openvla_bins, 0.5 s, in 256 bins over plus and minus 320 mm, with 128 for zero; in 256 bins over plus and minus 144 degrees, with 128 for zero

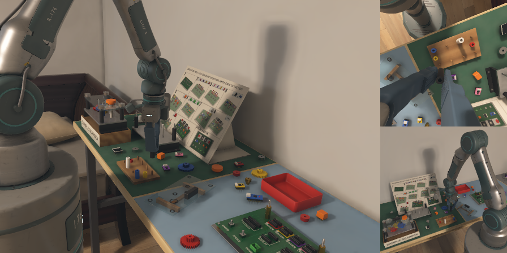R -116 65 1136, -4 94 35, 12 -34 93, 15. Base. Camera 1363, 5 -94 -35

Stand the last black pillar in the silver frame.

127 98 166 128 128 128 26 128 128 128
